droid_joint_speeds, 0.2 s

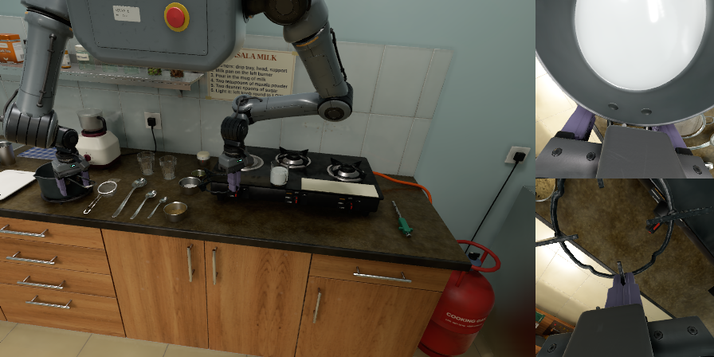R joints 32 32 -87 110 -75 -55 106, 204 -109 157, 0 0 -100, 79 -61 0, 4. L joints -22 11 34 84 -41 -61 67, 225 500 64, 4 7 -100, 84 -54 0, 70. Torso joints 712. Base. Camera -712 -287 693, 88 6 -47, 10 -99 6

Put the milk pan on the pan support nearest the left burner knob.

[0.43, 0.03, 0.14, -0.38, 0.04, 0.56, -0.25, 1.00, 0.00, 0.03, -0.07, -0.09, 0.11, 0.08, -0.05, 0.26, 0.000, 0.000, 0.000, 0.00]
